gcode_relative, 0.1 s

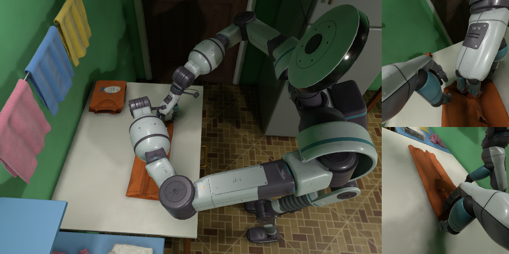R 630 -238 803, 0 1 -100, 77 64 0, 38, tips 21 28 153, 30 87 155, 5 87 154. L 741 -219 840, -1 0 -100, -36 93 1, 37, tips 21 -30 153, 30 -87 155, 6 -87 155. Base. Camera 499 642 1963, 1 -59 -81, -100 -4 1

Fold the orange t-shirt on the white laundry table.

T1 G91 G1 X0.0 Y0.0 Z0.0 A0.0 B0.0 C0.0 S40.5
T2 G91 G1 X-0.2 Y-0.1 Z-1.4 A0.0 B0.0 C0.0 S36.6
